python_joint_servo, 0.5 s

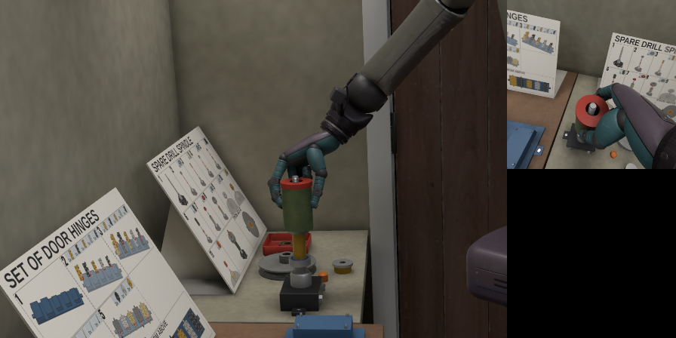R joints 1 23 7 109 61 39 -65, 494 183 194, -25 37 -90, 84 54 -1, 45, tips 15 17 124, 23 76 125, 7 77 126, -10 43 56, -22 42 51. Torso joints 674. Base. Camera -562 1080 559, 78 -59 -21, -61 -79 -7
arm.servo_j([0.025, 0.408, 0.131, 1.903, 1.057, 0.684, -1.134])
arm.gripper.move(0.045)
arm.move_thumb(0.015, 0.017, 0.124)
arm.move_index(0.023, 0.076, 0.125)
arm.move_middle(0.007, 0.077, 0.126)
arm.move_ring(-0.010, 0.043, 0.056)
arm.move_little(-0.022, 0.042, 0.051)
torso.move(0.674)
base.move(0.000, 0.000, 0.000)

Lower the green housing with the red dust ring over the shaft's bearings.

arm.servo_j([0.028, 0.454, 0.143, 1.912, 1.082, 0.641, -1.185])
arm.gripper.move(0.030)
arm.move_thumb(0.020, 0.064, 0.106)
arm.move_index(0.021, 0.052, 0.119)
arm.move_middle(0.005, 0.053, 0.117)
arm.move_little(-0.021, 0.041, 0.052)
